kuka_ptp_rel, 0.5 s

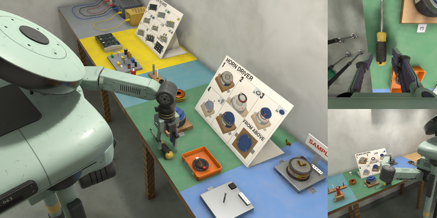R joints -78 106 85 132 75 83 -129, 573 65 59, 1 0 -100, 97 -24 0, 50. Torso joints 617. Base. Camera -5 -594 924, 51 60 -62, 76 -65 0

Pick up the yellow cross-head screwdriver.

PTP_REL {A1 0.29, A2 -1.75, A3 4.65, A4 0.96, A5 4.39, A6 -2.37, A7 0.02}
